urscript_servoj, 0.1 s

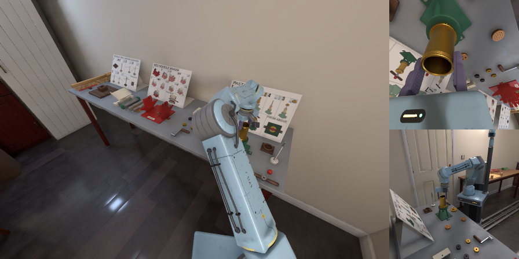R joints -41 49 -70 86 -106 -93 140, 607 26 177, 0 0 -100, -57 82 0, 48. Torso joints 495. Base. Camera 24 195 641, 75 9 -65, 12 -99 0
servoj([-0.7106, 0.8548, -1.2198, 1.5036, -1.8488, -1.6197, 2.4513])
rq_move(84)
set_torso([0.495])
set_base([0.000, 0.000, 0.0000])

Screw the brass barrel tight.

servoj([-0.7088, 0.8629, -1.2240, 1.4946, -1.8374, -1.6288, 2.5794])
rq_move(119)
set_base([0.000, 0.000, -0.0001])
